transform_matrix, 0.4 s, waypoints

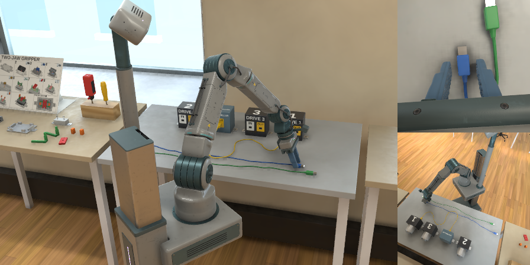R 580 53 871, 19 -28 -94, -82 -57 1, 33. Base. Camera -622 -1200 1917, 45 76 -46, 84 -54 -5
matrix: 0.540 -0.820 0.192 0.580 -0.769 -0.573 -0.283 0.053 0.342 0.005 -0.940 0.871; gripper: 0.033
base: 0.000 0.000 0.000

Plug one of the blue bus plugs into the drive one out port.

matrix: 0.540 -0.819 0.194 0.581 -0.769 -0.574 -0.282 0.053 0.342 0.003 -0.940 0.869; gripper: 0.000
